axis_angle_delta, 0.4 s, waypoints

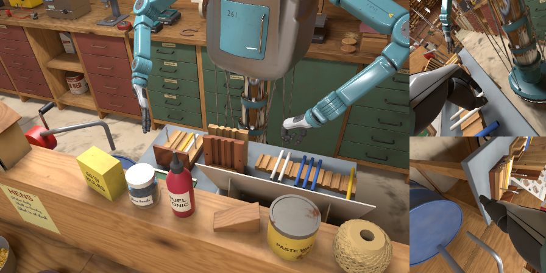R 473 -320 73, 73 -33 -60, 17 94 -31, 28, tips 55 104 74, 27 143 97, 4 150 106. L 250 294 66, -2 0 -100, -20 98 0, 5, tips 15 -33 124, 16 -62 126, 7 -43 74. Base. Camera 1099 591 835, -59 -49 -64, -59 80 -6

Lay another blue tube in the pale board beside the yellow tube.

right thumb: 0.0 0.0 0.0; index: 0.0 0.0 0.0; middle: 0.0 0.3 -0.4
left position: 0.5 5.7 -1.0; rotation: 0.17 -0.75 -0.64 1.3; thumb: 0.0 0.0 0.0; index: 0.0 0.0 0.0; middle: 0.0 0.0 -0.1
base: 0.0 0.0 0.0
